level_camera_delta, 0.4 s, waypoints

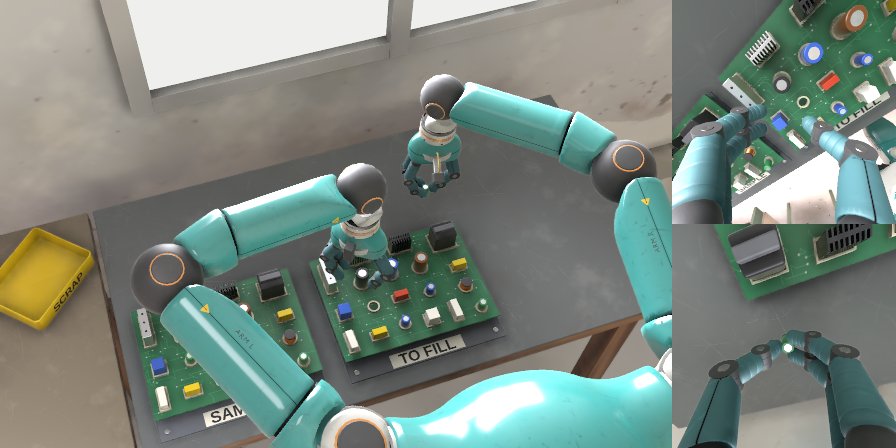R 175 1216 916, 0 100 0, -100 0 -6, 4, tips 0 -10 145, 12 11 146, -12 11 146. L 42 1182 707, 0 100 0, 90 0 -44, 39, tips 0 29 146, 12 -27 147, -12 -27 147. Base. Camera 1289, 0 83 56, 100 -1 0

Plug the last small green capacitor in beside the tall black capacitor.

R467473426500500501496t500506498i500496498m500495498 L420485550500500500499t500499500i500500500m500499500 B500500500
